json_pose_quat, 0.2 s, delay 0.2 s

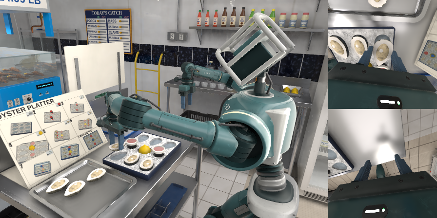R 420 -290 153, -2 0 -100, -11 -99 0, 67. L 550 174 83, -1 0 -100, 97 -25 -1, 52. Base. Camera -37 861 576, 43 -83 -34, -88 -47 2
{"right": {"position": [0.420, -0.290, 0.153], "rotation": [0.001, 0.999, -0.053, -0.008], "gripper": 0.067}, "left": {"position": [0.550, 0.174, 0.083], "rotation": [0.004, -0.789, -0.614, 0.002], "gripper": 0.052}, "base": [0.000, 0.000, 0.000]}

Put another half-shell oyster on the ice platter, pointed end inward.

{"right": {"position": [0.419, -0.289, 0.153]}, "left": {"position": [0.550, 0.172, 0.079], "rotation": [0.000, -0.790, -0.613, 0.002], "gripper": 0.046}}
